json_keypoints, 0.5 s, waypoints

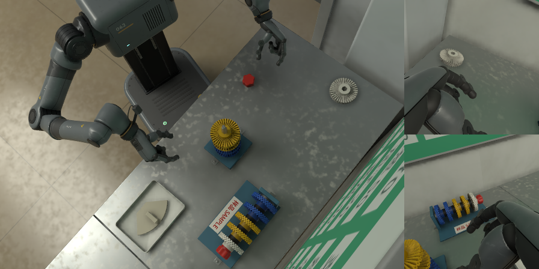R 535 -153 234, 21 67 -71, 91 -39 -10, 37, tips 17 9 124, 27 82 125, 6 44 74, -13 40 66. L 428 319 127, 45 -67 -59, -72 -66 20, 37, tips 17 -10 124, 27 -83 125, 6 -44 75, -13 -40 67. Base. Camera 978 -137 1534, -31 7 -95, 55 82 -12
{"right": {"points": [509.7, -233.4, 318.8, 509.2, -141.7, 236.3, 561.5, -164.1, 230.9], "thumb": [17.1, 9.4, 123.7], "index": [26.8, 82.4, 124.9], "middle": [5.6, 43.7, 74.4], "ring": [-13.1, 40.2, 66.3]}, "left": {"points": [374.7, 399.9, 197.9, 407.6, 300.6, 132.4, 448.7, 338.3, 120.8], "thumb": [17.0, -10.0, 123.5], "index": [26.8, -82.9, 125.1], "middle": [5.6, -44.0, 74.5], "ring": [-13.1, -40.3, 66.8]}, "base": [0.0, 0.0, 0.000]}

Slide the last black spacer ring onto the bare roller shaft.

{"right": {"points": [509.6, -233.5, 319.2, 509.2, -141.8, 236.7, 561.6, -164.3, 231.2], "thumb": [16.9, 9.1, 123.7], "index": [26.9, 82.5, 124.9], "middle": [5.6, 43.7, 74.5], "ring": [-13.4, 40.9, 65.5]}, "left": {"points": [243.2, 514.2, 154.8, 291.8, 445.9, 64.4, 319.9, 495.0, 60.2], "thumb": [16.8, -9.3, 123.5], "index": [26.6, -82.9, 125.1], "middle": [5.6, -44.0, 74.6], "ring": [-13.1, -40.3, 66.9]}}
